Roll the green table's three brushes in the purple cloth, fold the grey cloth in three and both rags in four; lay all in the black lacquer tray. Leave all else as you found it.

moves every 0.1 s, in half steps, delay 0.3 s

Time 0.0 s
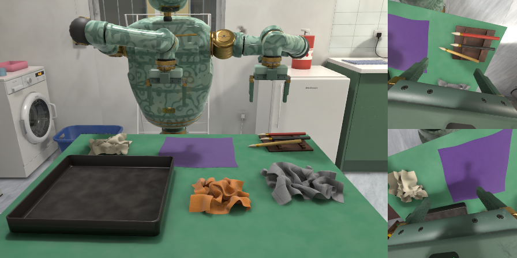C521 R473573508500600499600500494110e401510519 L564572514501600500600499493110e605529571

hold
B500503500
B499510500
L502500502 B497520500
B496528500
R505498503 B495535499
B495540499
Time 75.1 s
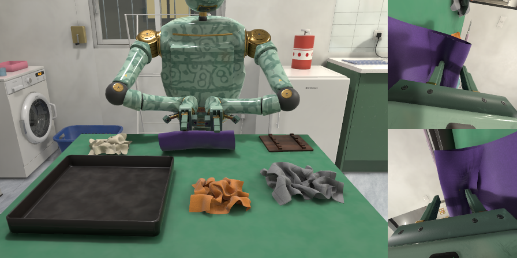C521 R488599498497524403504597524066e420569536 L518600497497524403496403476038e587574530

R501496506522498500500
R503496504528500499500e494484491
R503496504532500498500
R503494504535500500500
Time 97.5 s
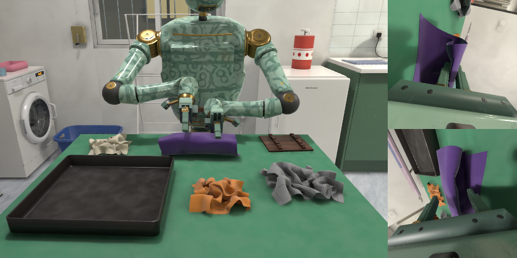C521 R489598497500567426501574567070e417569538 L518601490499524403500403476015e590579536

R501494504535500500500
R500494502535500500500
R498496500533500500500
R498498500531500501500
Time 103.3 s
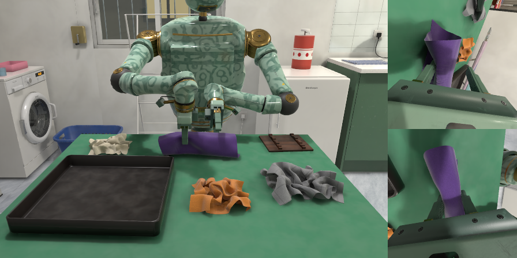C521 R489602497500597524500476597039e430554526 L518599495499554416500416446069e589581537

L501492504533498500500
L500492502535498500500e474502492
L498494502535500500500e479490483
L498494502533500500500e489474471
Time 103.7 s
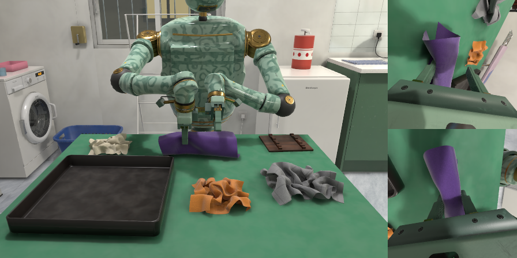C521 R489602497500597524500476597039e430554526 L518598496500574432499432426069e586583538

L500494502532500498500e501458459
L500496502532500498500e508446456
L500498500533500500500e511446459
L500498500533500500500e510448466
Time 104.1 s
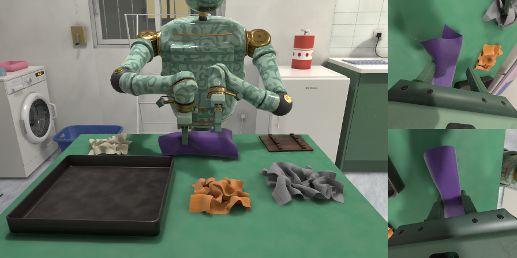C521 R489602497500597524500476597039e430554526 L518597496500588453500453412069e582580534

L500500500535500500500e505452471
L502500498536500500500
L500500500535500500500
L500500498535500502500
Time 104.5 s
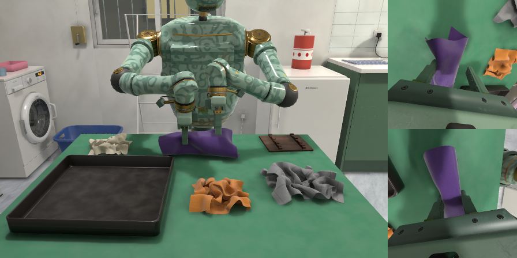C521 R489602497500597524500476597039e430554526 L518596496500597476500476403069e584569525

L500500498533500502500
L500500498531500501500
L500502498524500500500
L500502498520500500500
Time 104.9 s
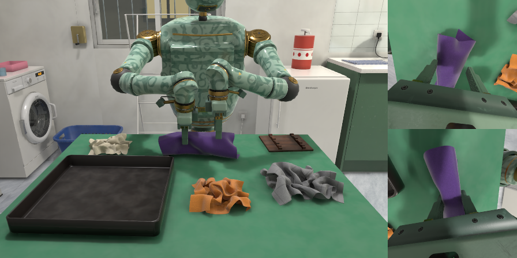C521 R489602497500597524500476597039e430554526 L518597496500600503500503400069e582562521

L500502500514500500500
L500504500508500501497
L500508502
L501510504500500500497
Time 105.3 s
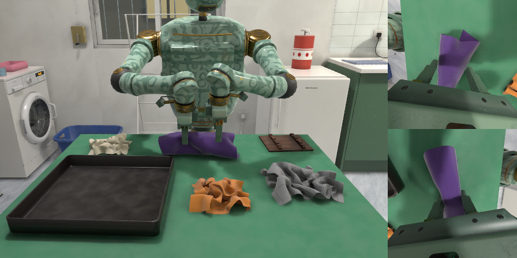C521 R489602497500597524500476597039e430554526 L518597495500598522499522402069e579558519

L501512504
L501514504500500500496
L501514504
L501510504
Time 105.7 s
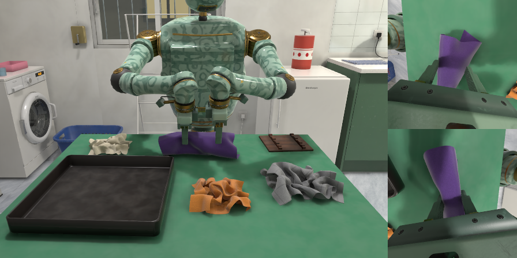C521 R489602497500597524500476597039e430554526 L518599495500597524499524403063e578559519

hold
hold
L500500502
L500500502500500500513
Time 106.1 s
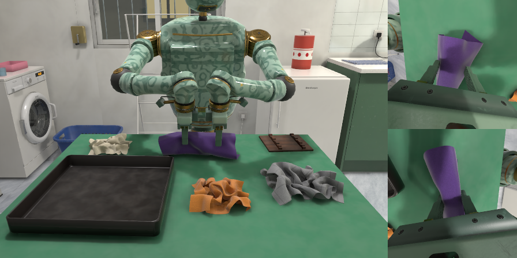C521 R489602497500597524500476597039e430554526 L518602496500597524499524403059e578561520

L500498500
L500496500500500500512
L500494500
L500494500500500500513
L500494500
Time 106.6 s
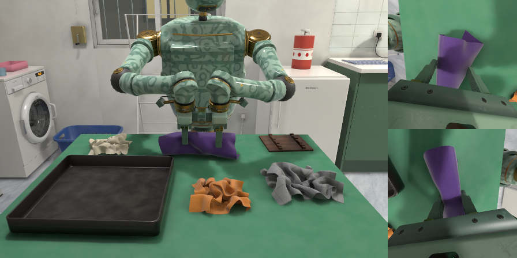C521 R489602497500597524500476597039e430554526 L518602496500597524499524403072e578561520

L500494500
L500496500498500498500
L500500500492500499500
L500504498486500500500
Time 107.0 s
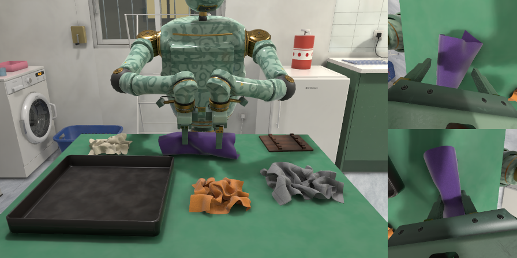C521 R489602497500597524500476597039e430554526 L518601496500597524499524403098e578561520

L500506498480500500500
L500508498474500501500
L500510498470500501500
L500510498467500500500
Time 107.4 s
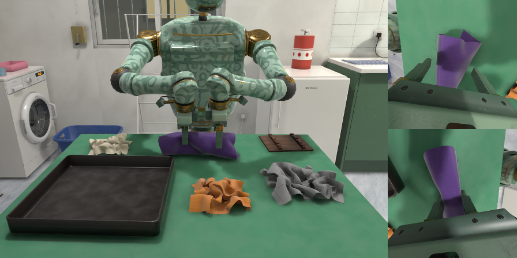C521 R489602497500597524500476597039e430554526 L518601495500598519499519402098e579561520

L500508498465500500500
L501506496465500500500e508534525
L500504498467500500500
L500502498467500500500
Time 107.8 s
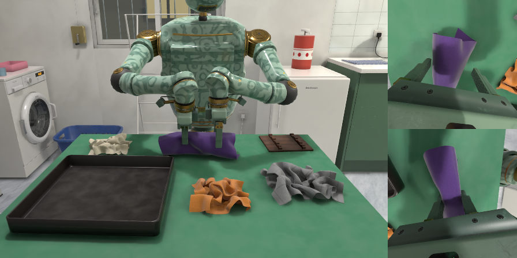C521 R489602497500597524500476597039e430554526 L518604495500600496499496400098e582567524

L499500496469500499497
L499500496471500499500
L501498496472500501500
L501496496470500501500
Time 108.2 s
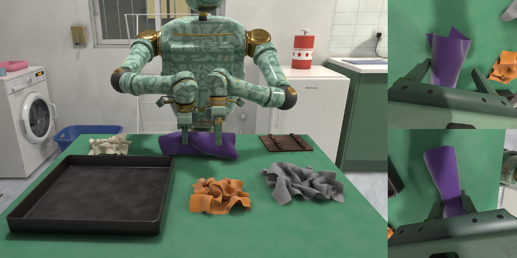C521 R489602497500597524500476597039e430554526 L518605494500596471499471404098e584573529

L499496496469500499497
L499494496469500499500
L499494496472500501500
L500496498472500501500
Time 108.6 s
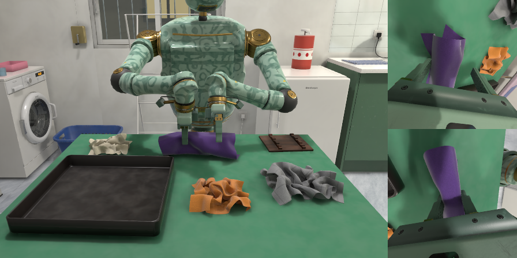C521 R489602497500597524500476597039e430554526 L518604492500587450500450413095e586577532

L500496498471500499490
L502496498471500499500
L502496498470500501492
L501494496467500500500
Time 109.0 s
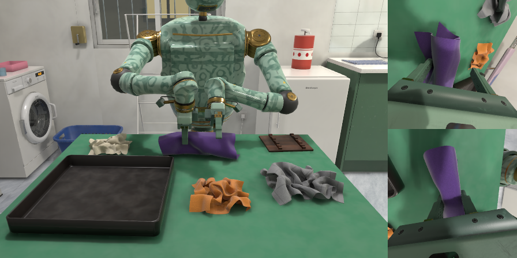C521 R489602497500597524500476597039e430554526 L518603492500574432500432426092e588579535

L499494496467500500492
L500494498467500500500
L500494498467500500492
L500494498469500499500
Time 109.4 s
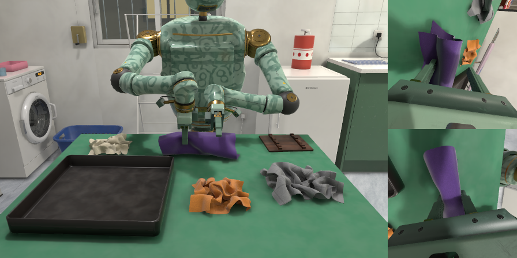C521 R489602497500597524500476597039e430554526 L518602491500556417500417444074e590580537

L498494500476502500492
L500496500482502501500
L502496500486500500500
L500498500492500499500
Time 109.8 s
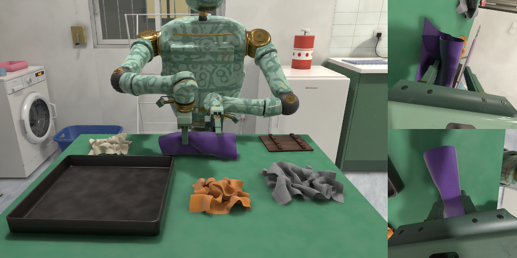C521 R489602497500597524500476597039e430554526 L518601490500535406500406465058e590581538

hold
hold
L500498500500500500487
hold
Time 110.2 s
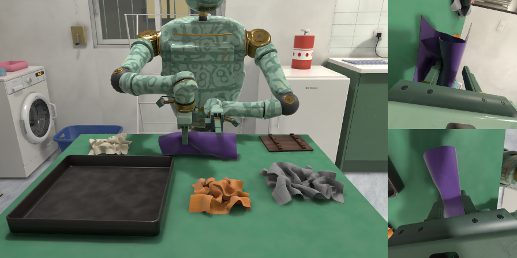C521 R489602497500597524500476597039e430554526 L518601490499524403500403476050e590581538

hold
hold
L500500502500500500488
hold
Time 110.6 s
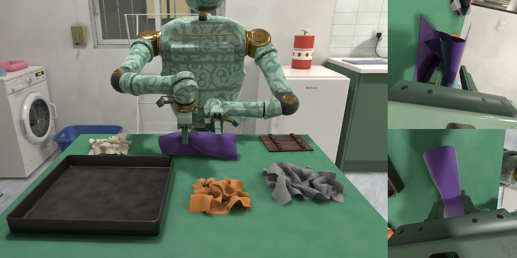C521 R489602497500597524500476597039e430554526 L518601490499524403500403476037e590581538

hold
hold
hold
hold
hold
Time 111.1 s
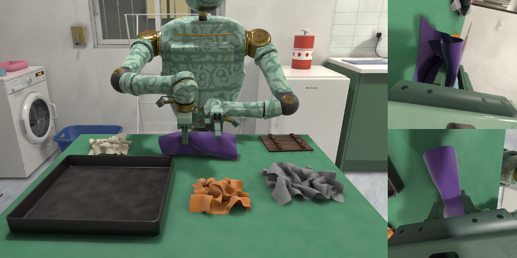C521 R489602497500597524500476597039e430554526 L518601490499524403500403476025e590581538

R499502496 L499500496502500500500
R499504492502500500500 L501504492504500499500
R500506488504500501500 L500508488506500501500e498492488
R500508486506500501500 L499510484508500501500e498490486
R499508484506500499500 L499510482508500501500e498490488
R499508484506500499500 L499510484508500501497
R499508484506500501500 L498510486510500500500
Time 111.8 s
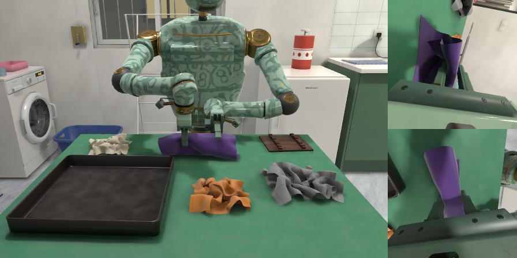C521 R489603495500597526500474597039e432554525 L518602488499527404500404473025e590580537

R499508484504500501500 L499510484510500500500
R500510486506500501500 L500512486510500500500
R498510486508500501500 L500512488510500500500
R500510488506500501500 L498512488512500500500
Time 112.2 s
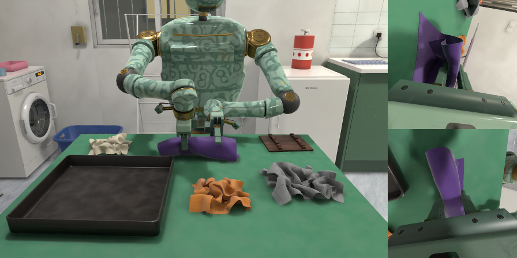C521 R488605491500595532500468595039e436554524 L518605484499533406500406467022e589578535

R500510488506500501500 L500512488512500500500
R498512488508500501500 L500512488512500500500
R498510490508500501500 L500512490512500500500
R499508492506498499500 L499510492510500498500
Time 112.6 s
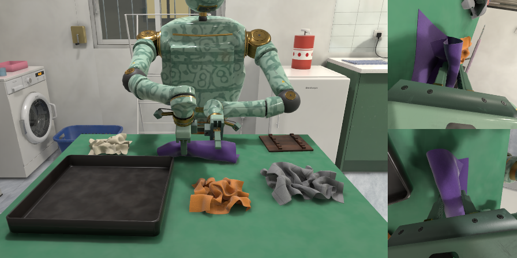C521 R488607488500593537501463593039e442554524 L517608481500541409500409459022e589577533

R499504494504498499500 L499508496506500499500
R500502498 L500502498
R502500500
hold
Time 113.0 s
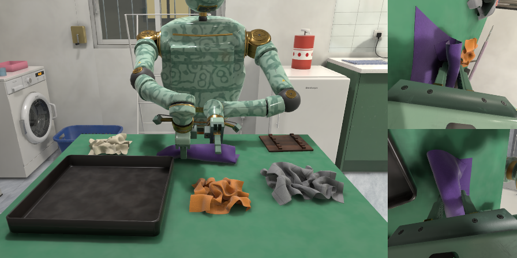C521 R488610486500590543500457590039e450553523 L517610478500549413500413451022e589576532

hold
hold
L500500500500500500490
hold
hold
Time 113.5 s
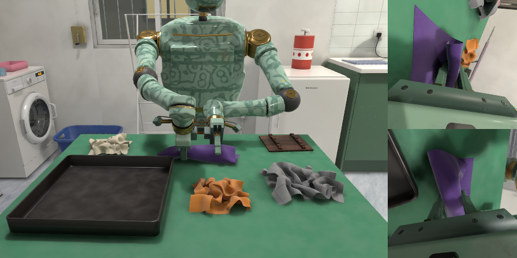C521 R488610485500590544500456590039e452553523 L517611478500550413500413450022e588575532

hold
L500498502500500500492
L500498502500500500492
L500498500500500502492
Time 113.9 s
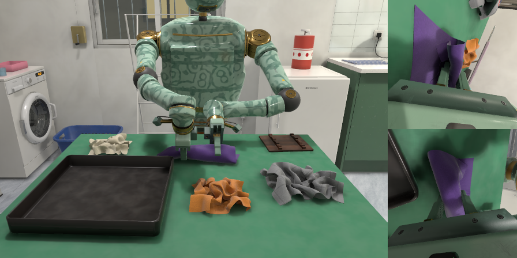C521 R488610485500590544500456590039e452553523 L517611478500550413499413450015e588575532

hold
hold
hold
R500498500
R500496500500500500513
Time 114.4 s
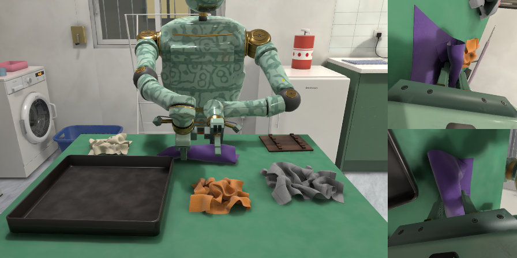C521 R488610485500590544500456590039e452553523 L517611478499550413499413450015e589575532

hold
R500494500 L500500502
R500484500494502501500
R498474500490502500500
R496464501484502499500
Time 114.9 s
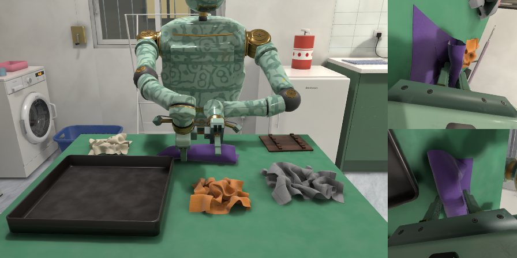C521 R488610485500590544500456590052e452552523 L517611478499550413500413450015e589575532

R496458501478504500503
R496462501476504500500
R496472501474502501500
R494484503476500500500
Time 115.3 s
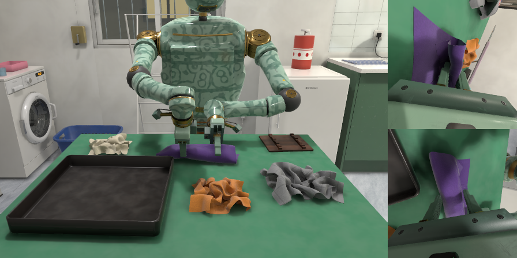C521 R488605485501593537501463593052e444552523 L517611478499550413500413450015e589575532

R491492508476500500500
R490496512476500500500
R489498516476500502500
R485498519476500502500e463520519
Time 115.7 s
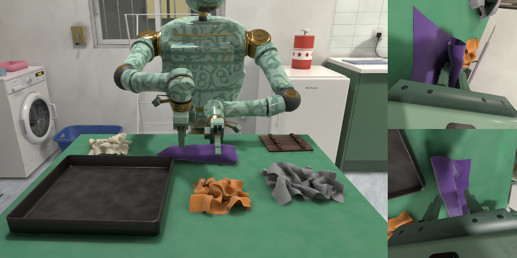C521 R487598485501599517503483598055e433551524 L517611478499550413500413450015e589575532

R483498521476500500500
R482498524474500501500
R482498527474500501500
R482498527474500501500
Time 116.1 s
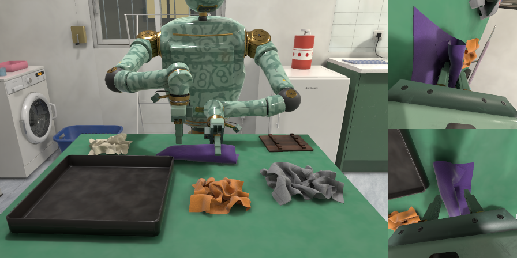C521 R484598488500600498504502600055e424555527 L517611478499550413500413450015e589575532

R484500525474500501500
R486500523472500503500
R486500523472500503500
R487498519472500501500
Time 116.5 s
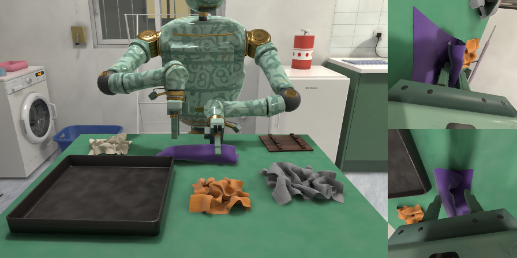C521 R480597493499597477504523597055e414558533 L517611478499550413500413450015e589575532

R489500518472500501500
R492504514470498501500
R494510511468498502500
R494518511464500502500
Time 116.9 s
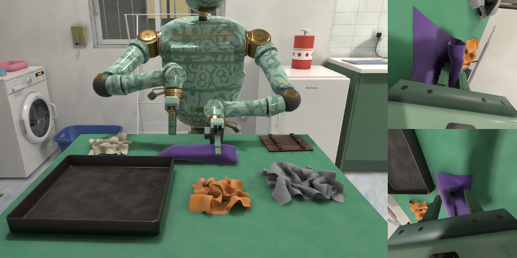C521 R477597498498590456504544590055e408562538 L517611478499550413500413450015e589575532

R494524511464500502500
R495526509465500500500
R497524509467500500500
R497520507472500501500
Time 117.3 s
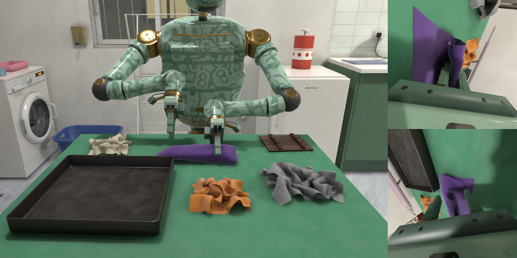C521 R475600501497576435503565576055e405568544 L517611478499550413500413450015e589575532

R497516505478500502500
R499508504
hold
hold
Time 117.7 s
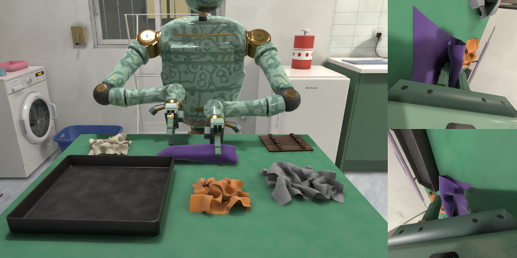C521 R474605502497559419502581559055e404574551 L517611478499550413500413450015e589575532

hold
R500500488
R499500474
R498500464
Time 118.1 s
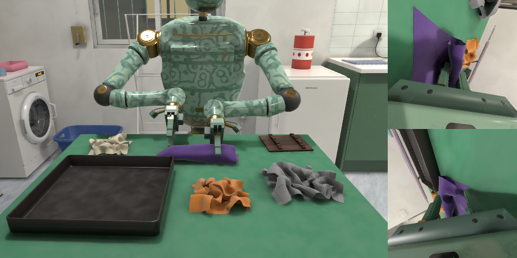C521 R474606503497555416502584555055e404575552 L517611478499550413500413450015e589575532

R499498462
R499500462
R500500464e501480482
R498500468
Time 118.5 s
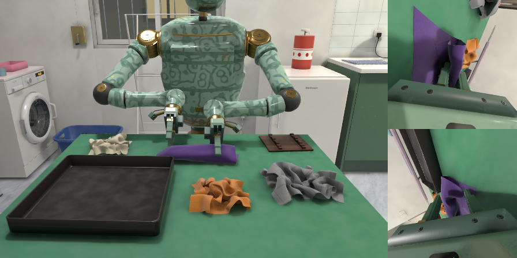C521 R474607496496555416502584555055e404573550 L517611478499550413500413450015e589575532

R499498470
R499498472
R501498473
R502498475
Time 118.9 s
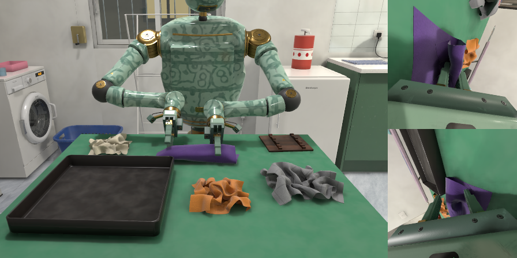C521 R474607489496555416502584555055e404569546 L517611478499550413500413450015e589575532

R500498478
R499498482
R498500488
R499500494
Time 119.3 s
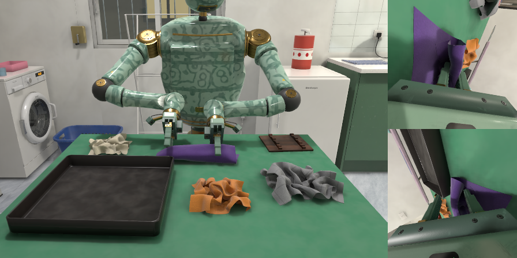C521 R474606482497555416502584555055e405567544 L517611478499550413500413450015e589575532

hold
hold
hold
R501498518
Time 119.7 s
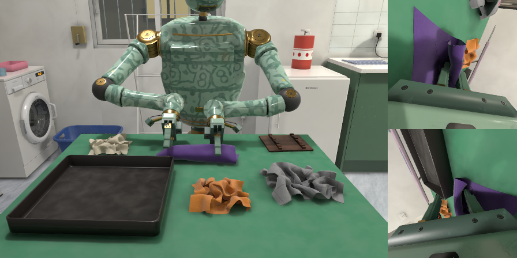C521 R474607480497555416502584555055e406566543 L517611478499550413500413450015e589575532

R501498538e494508509
R501498553e493512516
R500496557e493518519
R501496551e493518519
R497496541e493512516
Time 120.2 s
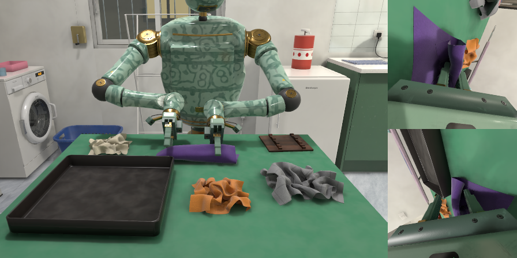C521 R474606484497555416502584555055e405567544 L517611478499550413500413450015e589575532

R482490527502500500500
R465482520508500501500
R442474516516500499500
R423468513520502499500
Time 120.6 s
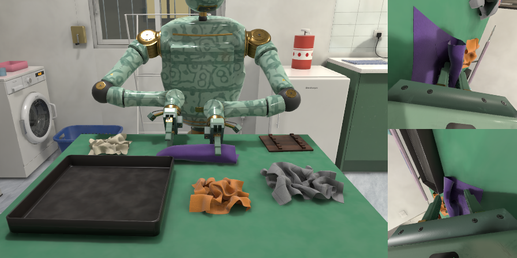C521 R473606495497555416502584555055e403570548 L517611478499550413500413450015e589575532

R415464513522502498500
R417464513522500500500
R429468510520500500500e444430538
R444474508516500499500
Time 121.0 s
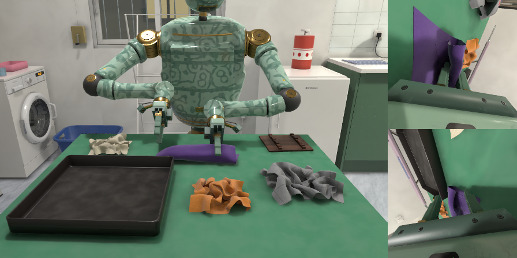C521 R461601499497563422502578563055e392562553 L517611478499550413500413450015e589575532

R470486503
hold
hold
hold
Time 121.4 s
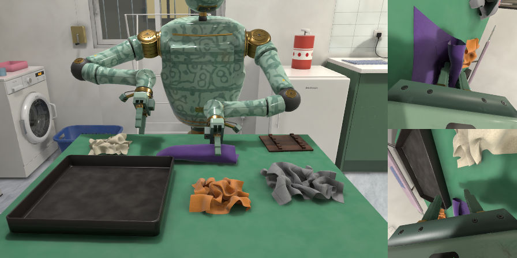C521 R446594501498574432502568574055e379548562 L517611478499550413500413450015e589575532

hold
L501494504508500499500
L501488506516500499500e503486491
L499484508520502500500
L500482512524502500500
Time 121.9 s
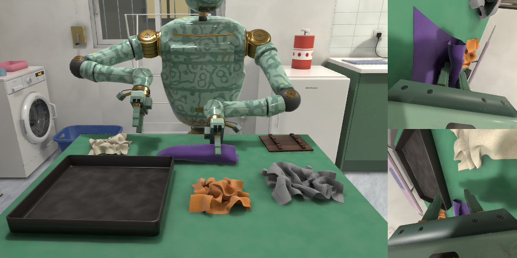C521 R445593501498574433502567574055e378547563 L517611478499550413500413450015e589575532

L500480512528502499500
L502478512530500499500
L500476514533500500500
L500476514535502500500
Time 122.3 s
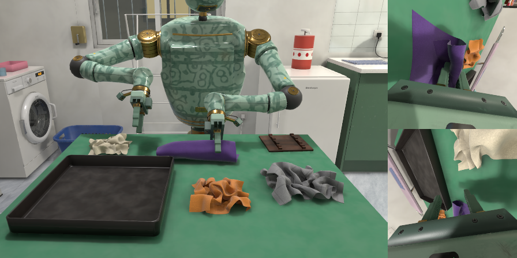C521 R445594501498574433502567574055e378547563 L517608480499562422499422438015e590573530

L501474516535502500500e494472479
L501474518535500500500
L501474518532500498500
L501474518530502499500
